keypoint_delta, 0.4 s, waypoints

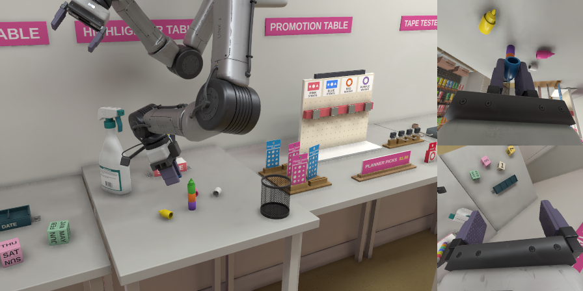R -384 64 1042, -46 72 -51, -83 -56 -5, 94. L -127 438 953, 36 93 -3, 9 0 100, 21. Base. Camera 536, 0 34 94, 100 0 0

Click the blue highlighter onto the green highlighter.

R500499500 L481496498553468493563468535 B500500500
